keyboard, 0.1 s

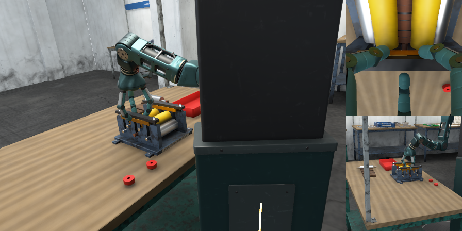R -157 291 805, 0 100 0, 34 0 -94, 48, tips 0 -33 153, 28 16 153, -28 16 152. Base. Camera 411, -3 36 93, 100 9 0

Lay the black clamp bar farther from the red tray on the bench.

> x7 thumb 0 5 0 index -4 -3 0 middle 9 -5 2
